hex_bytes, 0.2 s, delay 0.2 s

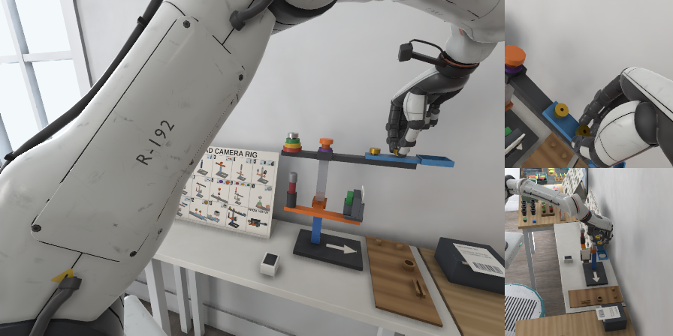R 378 125 559, 1 100 3, 12 -3 99, 14, tips 27 46 177, 29 86 179, 5 76 178, -14 59 88, -30 57 80. Camera 481, 0 31 95, 100 -1 0

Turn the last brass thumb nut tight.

800800800800800800D837847F58038627B480084885D7FF800800800800800800
